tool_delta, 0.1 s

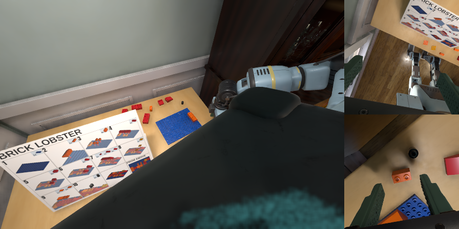R 225 552 367, 0 100 0, -2 0 -100, 53. L -433 -23 -35, 0 100 0, 82 0 58, 110. Base. Head -35 54. Camera 610, 0 81 59, 100 0 0

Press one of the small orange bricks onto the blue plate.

R500500514500500500500 L500500500 B500500500
